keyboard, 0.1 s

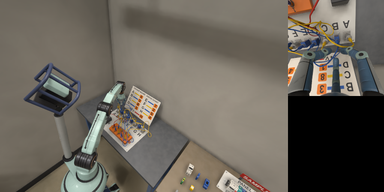R -177 1018 1077, -1 100 -1, -15 1 99, 27, tips 0 -21 146, 19 11 147, -19 11 147. Base. Camera 1191, 5 64 77, 100 -7 0

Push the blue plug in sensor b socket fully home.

> f11
